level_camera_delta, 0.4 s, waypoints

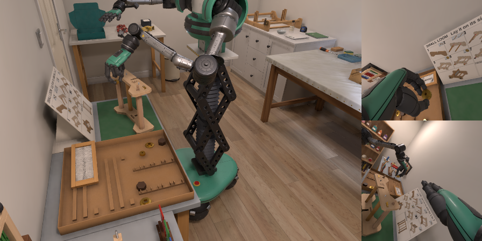R -375 342 1476, -9 88 -47, -15 -48 -87, 29, tips 56 104 74, 27 143 97, 5 153 102, -18 145 98, -39 121 88. L -282 446 1018, -5 100 -2, 76 5 65, 17, tips 15 -28 124, 24 -64 125, 6 -57 125, -10 -43 56, -22 -42 51. Base. Camera 750, 0 54 84, 100 0 0

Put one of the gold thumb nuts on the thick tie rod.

R500500500t500500500i500500500r500500500l499502497 L472500602500508501485t501491498i499506498m500503499r500500500l501501501 B500500500
